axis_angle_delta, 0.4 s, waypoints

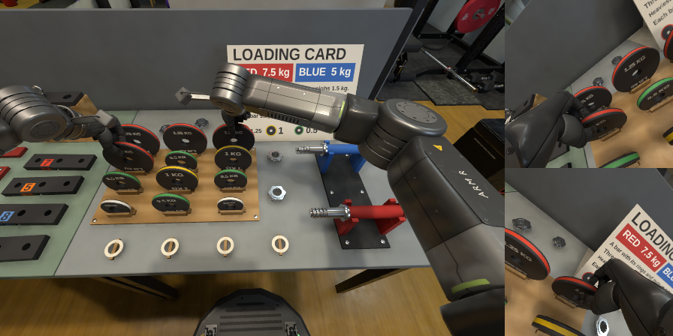R 579 41 915, 0 0 -100, 100 -1 0, 0, tips 15 36 124, 16 59 126, 6 44 67, -10 40 59, -21 39 54. L 511 344 914, 0 0 -100, -100 0 0, 0, tips 15 -36 124, 16 -58 125, 6 -44 69, -10 -40 61, -21 -40 55. Base. Head -2 47. Camera 115 0 1324, 62 -2 -79, -3 -100 0

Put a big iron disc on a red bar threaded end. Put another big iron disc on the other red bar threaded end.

right position: -0.6 -1.7 4.4; rotation: 0.09 0.01 1.00 4.3; gripper: 0.0; thumb: 0.4 2.9 -1.3; index: 0.5 -3.1 -1.6; middle: 0.0 0.0 -0.3; ring: 0.0 0.1 -0.2; little: 0.0 0.1 -0.2
left position: -0.3 -0.8 4.7; rotation: -0.02 0.05 -1.00 4.5; gripper: 0.0; thumb: 0.3 -2.8 -1.3; index: 0.5 2.8 -1.4; middle: 0.0 0.0 -0.4; ring: 0.0 0.0 -0.3; little: 0.0 0.0 -0.2
base: 0.0 0.0 0.0
